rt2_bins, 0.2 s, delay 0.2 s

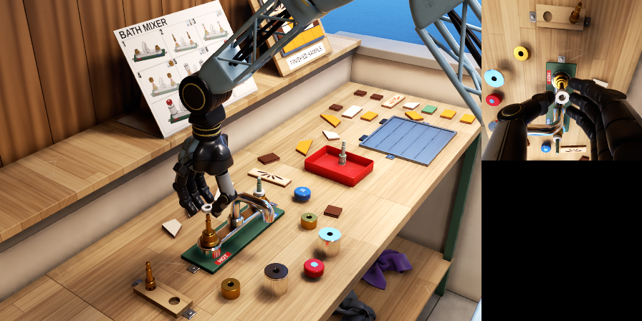R 760 38 150, 4 0 -100, 100 -1 4, 24, tips 0 -24 176, 30 20 177, 0 24 178, -30 20 177. Camera 110 793 820, 52 -70 -49, -81 -59 -2

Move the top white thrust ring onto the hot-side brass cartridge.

0 128 128 121 128 128 128 241 128 129 128 128 128 128 128 127 128 128 128 128
